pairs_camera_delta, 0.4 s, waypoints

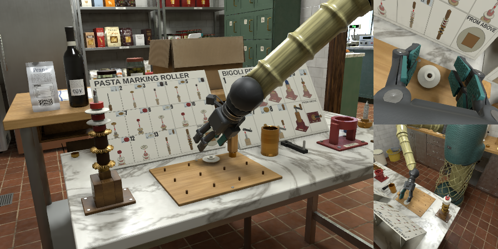R 71 47 957, -35 54 77, 84 -19 51, 65. Camera 373, -4 -96 -27

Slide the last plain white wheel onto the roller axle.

position x=+1 y=+37 z=+10 rotation rx=+0.2 ry=+0.1 rz=+0.0
